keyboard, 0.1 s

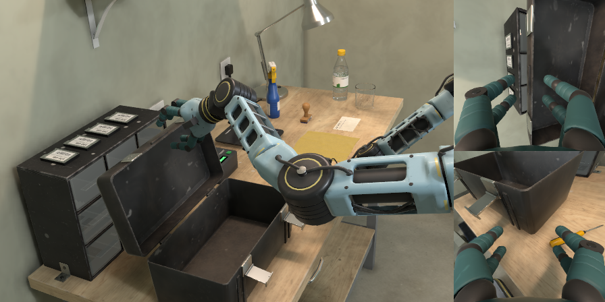R 169 803 1200, -82 50 -27, -24 12 96, 80, tips 19 -48 131, 19 48 131, -19 48 131, -19 -48 131. L -160 508 1118, -69 52 51, 47 85 -25, 43, tips 19 30 131, 19 -30 131, -19 -30 131, -19 30 131. Camera 863, -3 45 89, 100 7 0

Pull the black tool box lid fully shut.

R> a11 s4 x1 L> a9 f6 w5 x8 thumb 0 0 -1 index 0 1 -1 middle 0 1 -1 ring 0 -1 -1
